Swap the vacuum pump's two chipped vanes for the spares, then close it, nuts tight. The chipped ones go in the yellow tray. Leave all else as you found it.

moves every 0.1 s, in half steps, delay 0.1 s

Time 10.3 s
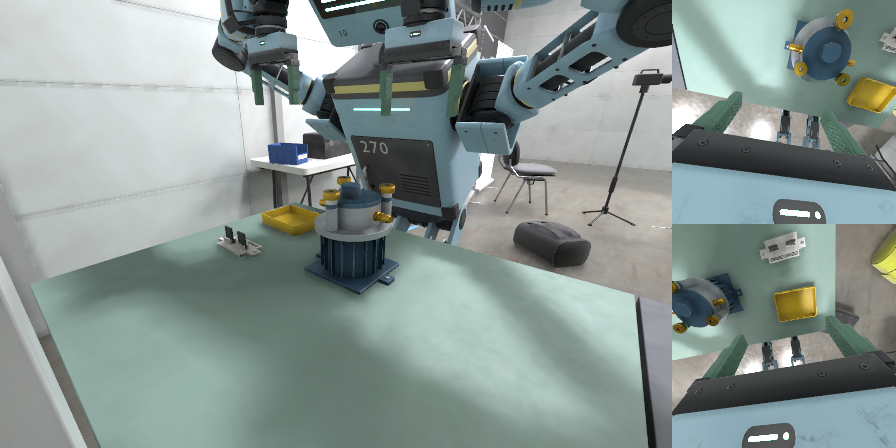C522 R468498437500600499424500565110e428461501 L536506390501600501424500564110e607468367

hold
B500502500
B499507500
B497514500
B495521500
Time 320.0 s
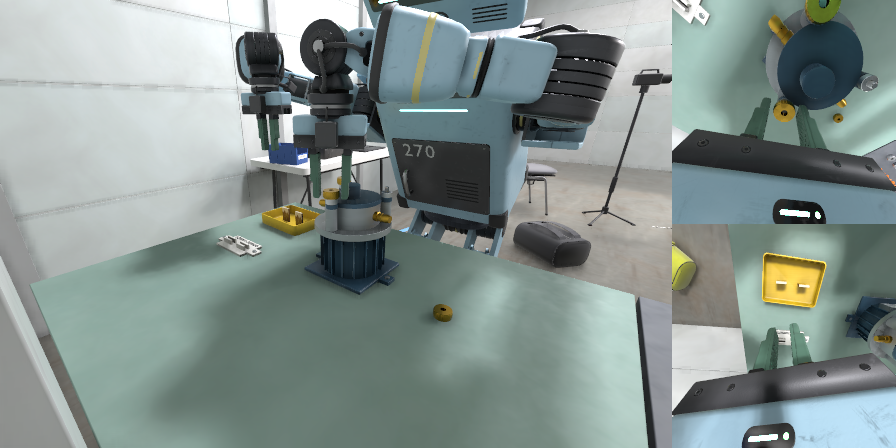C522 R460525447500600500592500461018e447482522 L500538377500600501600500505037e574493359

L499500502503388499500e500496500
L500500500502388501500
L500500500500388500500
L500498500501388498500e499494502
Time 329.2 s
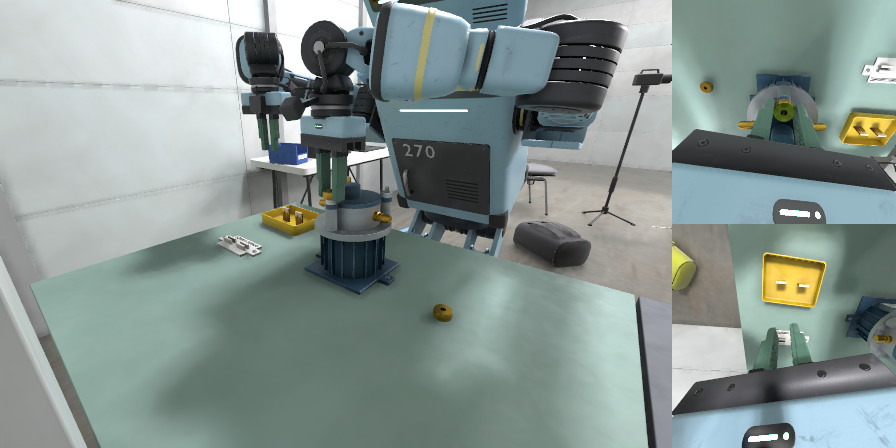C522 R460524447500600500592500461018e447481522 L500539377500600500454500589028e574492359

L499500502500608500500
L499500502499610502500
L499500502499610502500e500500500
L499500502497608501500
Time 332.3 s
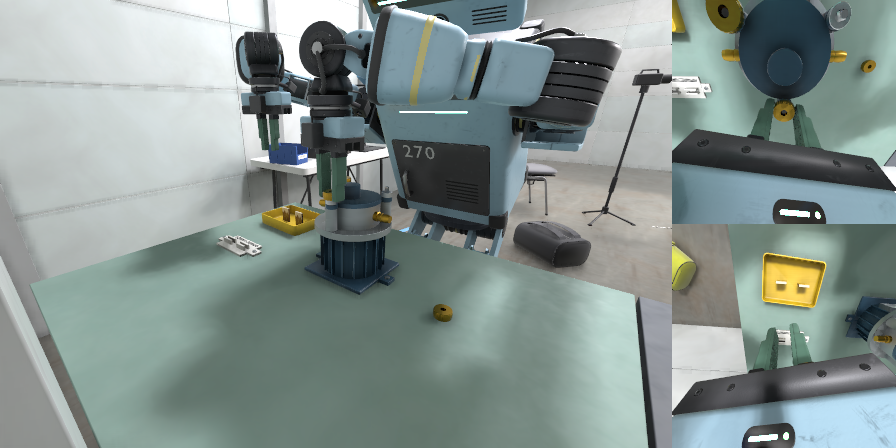C522 R460525447500600500592500461018e447482522 L500539377501600500560500420027e573494360

hold
hold
hold
L500498500
L500488500
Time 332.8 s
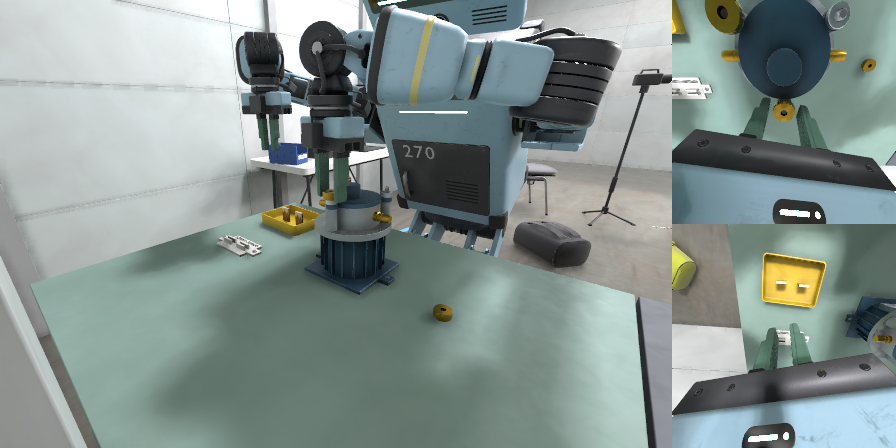C522 R460525447500600500592500461018e447482522 L500539377501600500559500420038e573494360

L503476499500498500500
L512464495500488500500
L525458486500474500500
L549470469500450500500e547480472
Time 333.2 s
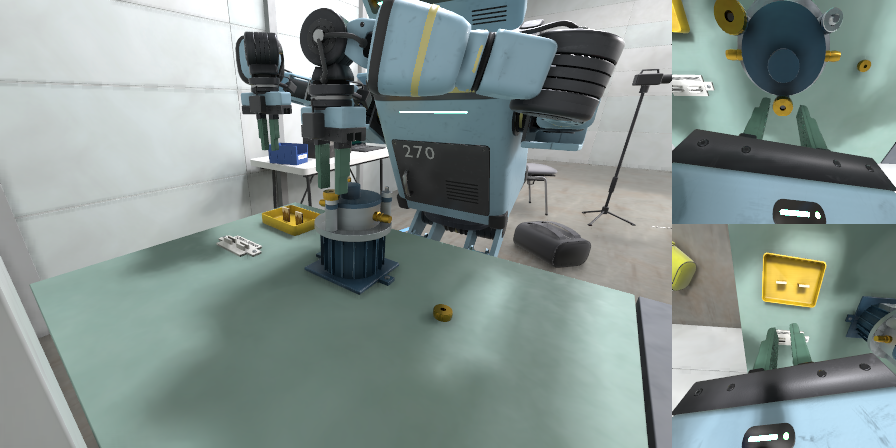C522 R460525447500600500592500461018e447482522 L502532376501600500567500426038e575491359

L572486455500426500500e572486458
L587498447502412501500
L592506445503408499500
L589498446501406498500
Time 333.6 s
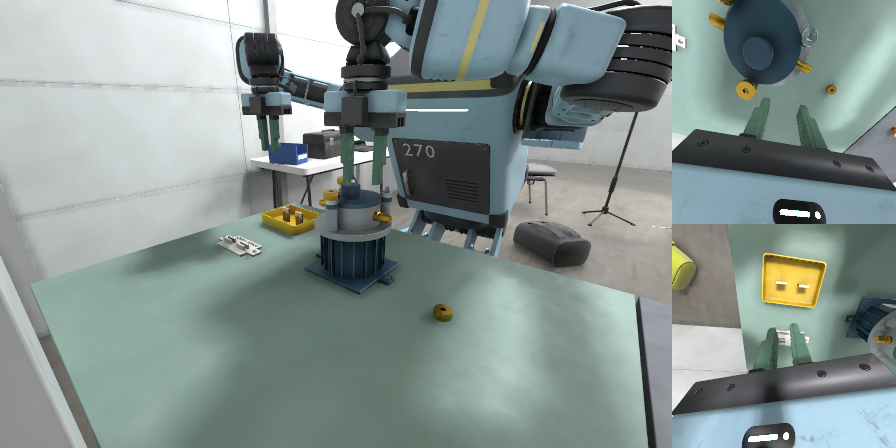C522 R460524447500600500592500461018e447482522 L520530365500600500597500477038e593490349

L589504448501406498500e590504471
L581514451503406499500e589504478
L571526457503406499500
L553544466500406500500
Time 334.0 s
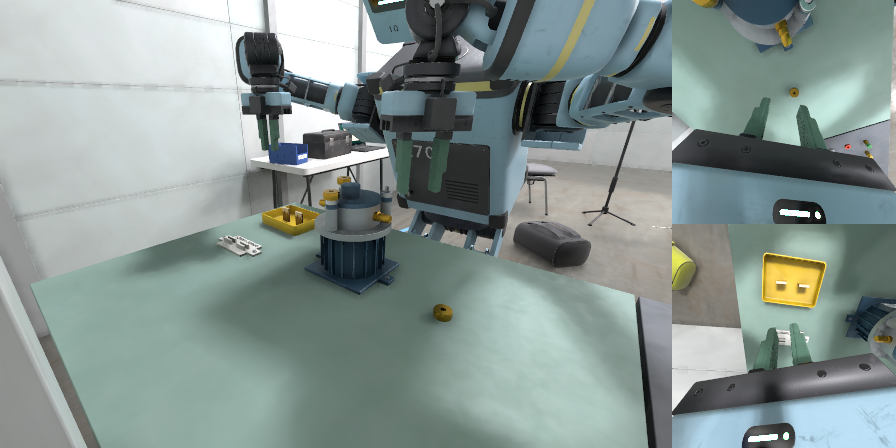C522 R460524447500600499592500461018e447482522 L535532356500600501593500538038e612492344

L539562475500406500500
L523578485503406499500e536530496
L512590490503408499500
L504596493500414500500
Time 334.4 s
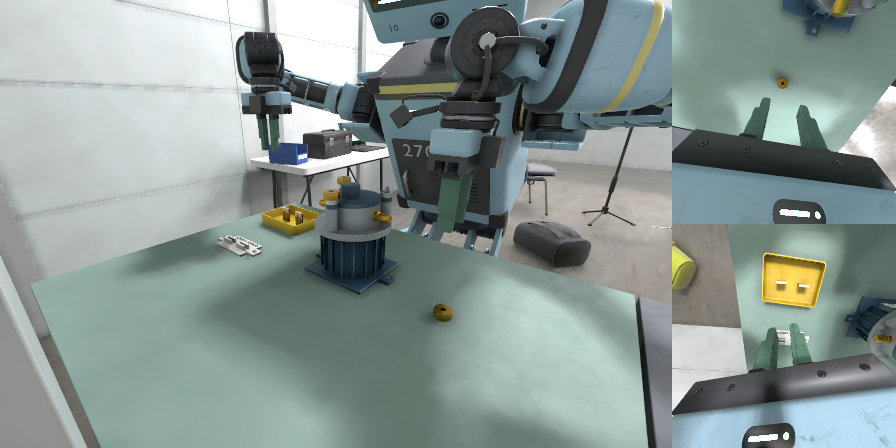C522 R460524447500600500592500461018e447481522 L543549351499600501539499592038e620499343

L501594498500424500500
L500578500502446501500
L498562499502468501500
L501546498500486500500
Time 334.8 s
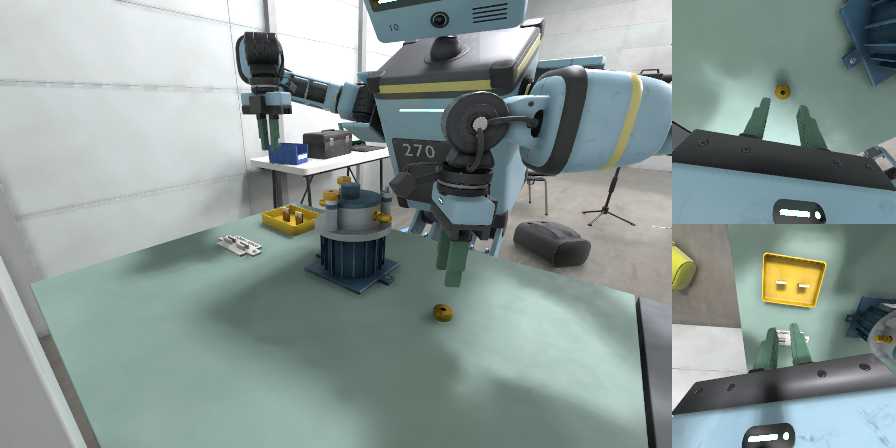C522 R460525447500600500592500461018e447481522 L544565351499600501499499600038e620507343

L500532500500496500500
L500516500
hold
hold
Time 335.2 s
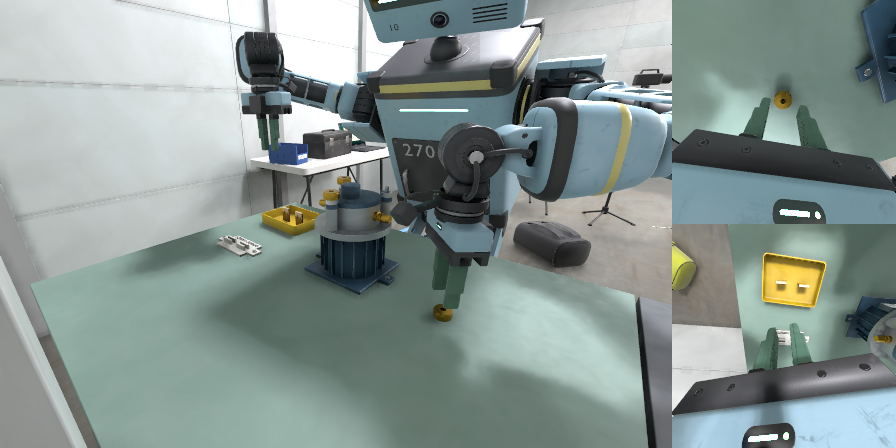C522 R460524447500600500592500461018e447481522 L544571351499600501496499600038e620510344

hold
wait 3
L500508500e498496499
L500518500
L500528500
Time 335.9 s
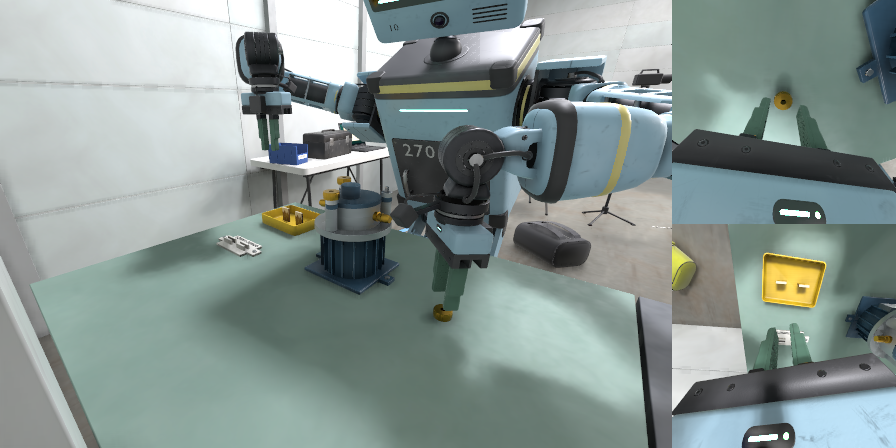C522 R460525447500600500592500461018e447482522 L544573351499600501496499600038e620509343

L500532500498500499500
L500528500
L500520500
L500512500
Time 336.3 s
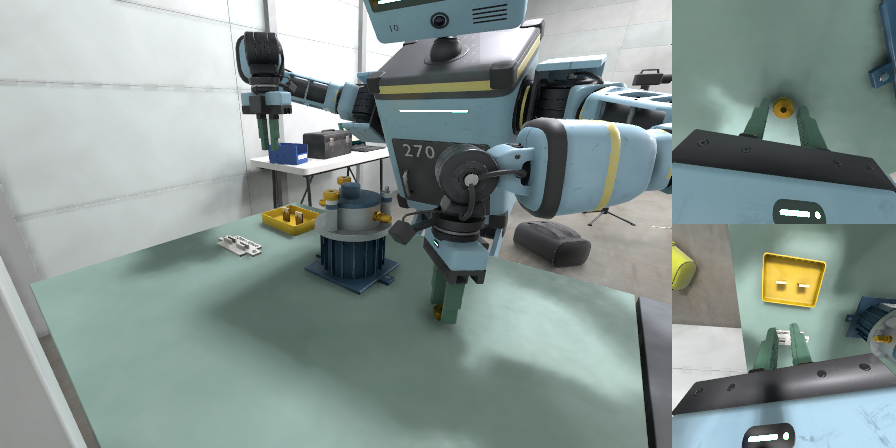C522 R460524447500600500592500461018e447482522 L544579351500600500496500600038e620512344

hold
hold
L500500500500500500484
hold
hold
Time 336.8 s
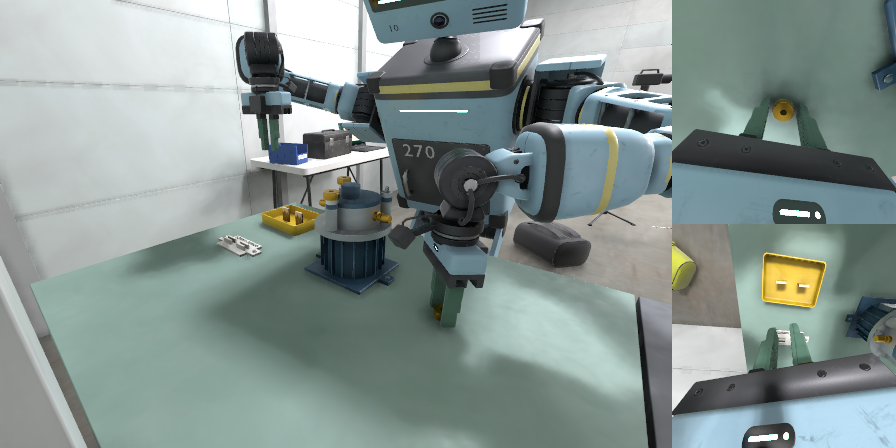C522 R460524447500600500592500461018e447482522 L544579351500600500496500600028e619513344

hold
hold
L500500500500500500493
L500500500500500500504
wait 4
L500490500
L500476500
L500452500
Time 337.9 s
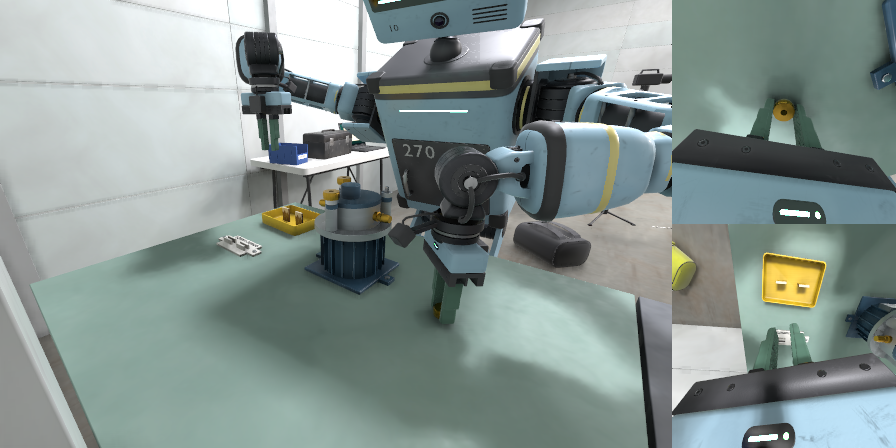C522 R460525447500600500592500461018e447482522 L544577351500600500496500600028e620512344

L502430501500496500500
L500412500500486500500e502454496
L501402503501474498500
L499396502501458498500
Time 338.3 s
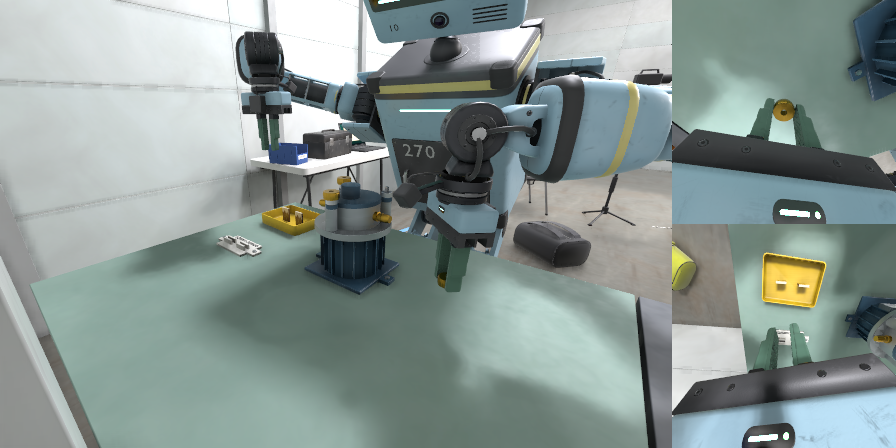C522 R460524447500600500592500461018e447481522 L544559351500600500485500599028e620503343

L498398504500446500500
L495404511502442501500
L489414521502442501500
L483430534501442498500e470458505
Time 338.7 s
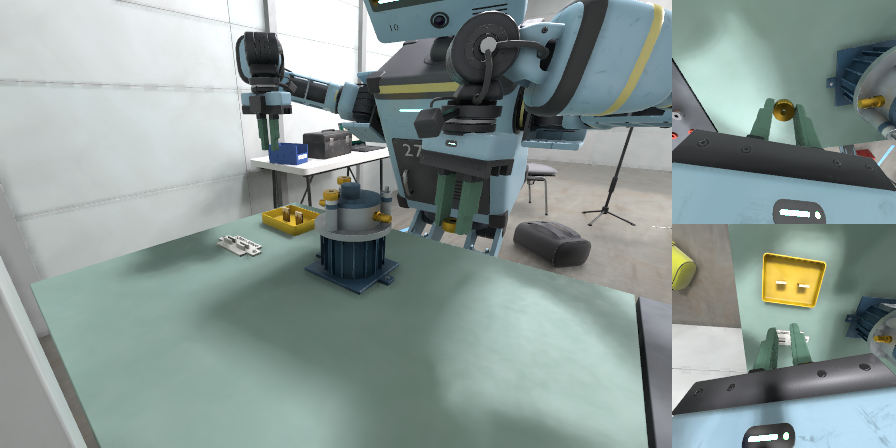C522 R460525447500600500592500461018e447481522 L542536354499600500442500581028e618495343

L476448548501440498500e468462506
L468466564500440500500
L462480577500442500500
L457490586502442501500
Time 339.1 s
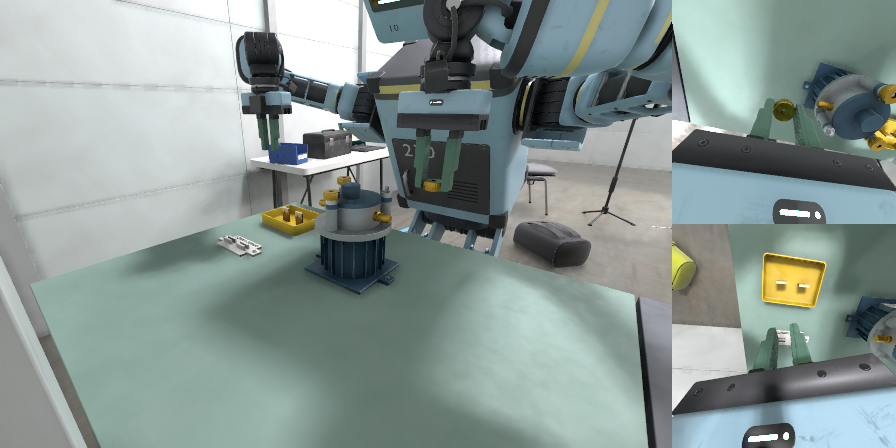C522 R460524447500600500592500461018e447482522 L535530366500600499415501553028e608488345

L455496589502442501500
L460500585502446501500
L467504571502454501500e446480522
L477512547500468500500e466490514
